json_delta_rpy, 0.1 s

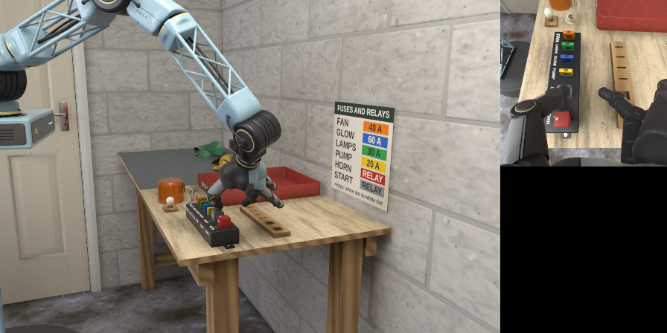R 692 -270 91, -7 64 -76, 99 11 0, 52, tips 0 -37 176, 30 125 157, 0 38 178, -30 125 157. Base. Camera 466 -1391 434, 23 95 -21, 97 -24 0

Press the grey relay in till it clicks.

{"arm": {"position": {"x": -0.5, "y": -0.6, "z": 4.9}, "grip": 0.52, "thumb": {"thumb_x": 0.0, "thumb_y": -3.0, "thumb_z": -0.2}}}
